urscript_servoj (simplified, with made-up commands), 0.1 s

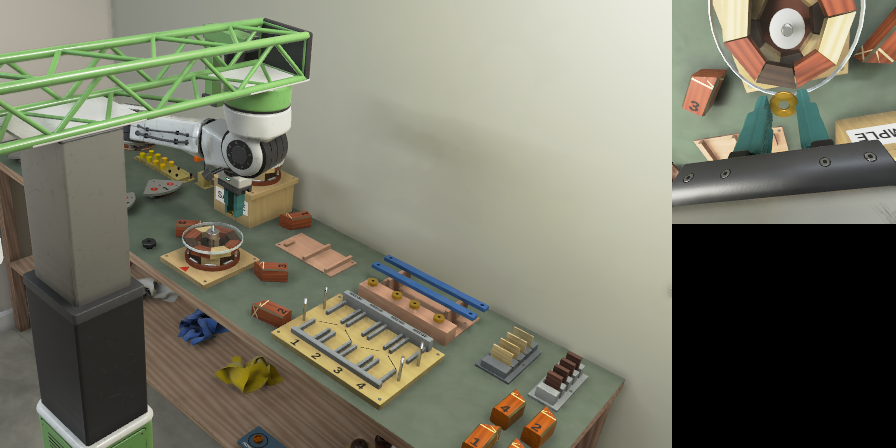R joints -103 83 109 99 -79 -72 3, 595 345 162, 0 1 -100, 3 100 1, 29. Torso joints 606. Base. Camera -645 -992 1126, 70 54 -48, 65 -76 10
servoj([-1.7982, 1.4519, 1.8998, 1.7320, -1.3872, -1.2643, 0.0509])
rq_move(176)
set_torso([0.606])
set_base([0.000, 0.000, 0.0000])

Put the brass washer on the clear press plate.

servoj([-1.8920, 1.4607, 1.9139, 1.7649, -1.3840, -1.2577, 0.1110])
rq_move(200)
